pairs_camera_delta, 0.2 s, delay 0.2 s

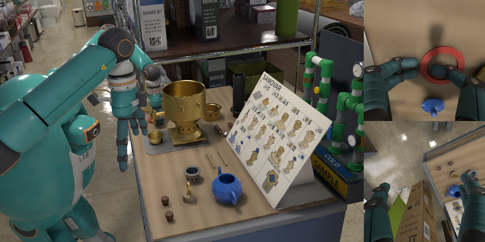R -113 57 801, 7 88 46, 14 -47 87, 126, tips 0 -75 146, 12 74 147, -12 74 147. L -107 8 1554, 7 89 45, -23 -43 87, 22, tips 0 20 129, 12 -19 131, -12 -19 131. Base. Camera 727, -7 -88 -46

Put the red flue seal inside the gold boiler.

R: position x=+0 y=+0 z=+0 | L: position x=+0 y=+0 z=+0 rotation rx=+0.0 ry=+0.1 rz=-0.1 grip=-10 thumb thumb_x=+0 thumb_y=-5 thumb_z=+0 index index_x=+0 index_y=+5 index_z=+0 middle middle_x=+0 middle_y=+5 middle_z=+0 | base forward=+0 left=+0 turn_left=+0.0
